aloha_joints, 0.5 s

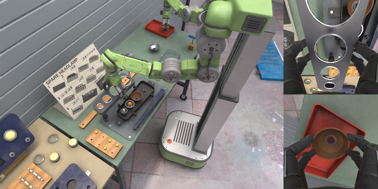R joints 47 17 40 35 143 113 -8, 432 -579 60, -1 0 -100, -23 97 0, 66, tips 18 -41 146, 18 40 146, -18 41 146, -18 -41 146. L joints 13 -11 79 38 49 -134 22, 513 296 159, 0 0 -100, -97 26 0, 91, tips 18 54 147, 18 -53 147, -18 -51 147, -18 52 146. Torso joints 819. Base. Camera 125 953 1094, 20 -58 -79, -95 -32 0
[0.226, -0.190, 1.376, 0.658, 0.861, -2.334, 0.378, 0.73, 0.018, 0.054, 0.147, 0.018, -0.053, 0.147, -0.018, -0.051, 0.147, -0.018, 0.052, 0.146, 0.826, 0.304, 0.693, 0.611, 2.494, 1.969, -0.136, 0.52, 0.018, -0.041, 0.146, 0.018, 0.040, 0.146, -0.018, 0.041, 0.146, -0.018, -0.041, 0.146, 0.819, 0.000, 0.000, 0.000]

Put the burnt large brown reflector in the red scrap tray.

[0.226, -0.191, 1.377, 0.658, 0.861, -2.335, 0.378, 0.61, 0.018, 0.022, 0.144, 0.019, -0.006, 0.139, -0.018, -0.005, 0.138, -0.017, 0.009, 0.138, 0.827, 0.323, 0.631, 0.606, 2.532, 1.896, -0.099, 0.18, 0.018, -0.025, 0.144, 0.018, 0.014, 0.141, -0.018, 0.016, 0.142, -0.018, -0.016, 0.142, 0.819, 0.000, 0.000, 0.000]
